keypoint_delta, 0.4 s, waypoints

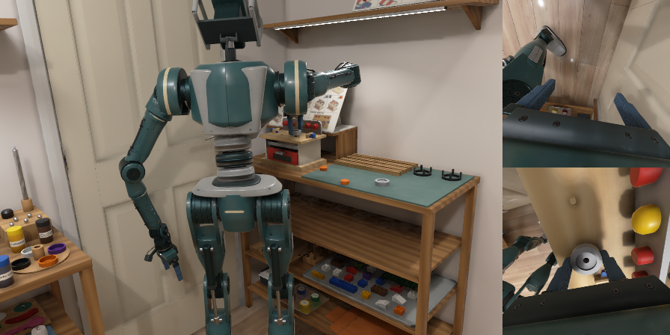R 185 357 1818, 0 100 -1, 74 1 67, 53. L -383 873 1505, 16 98 12, -62 0 79, 110. Base. Camera 1387, -2 28 96, 100 6 0

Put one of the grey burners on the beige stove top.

R502509500506501508491500495 L500500500 B500500500
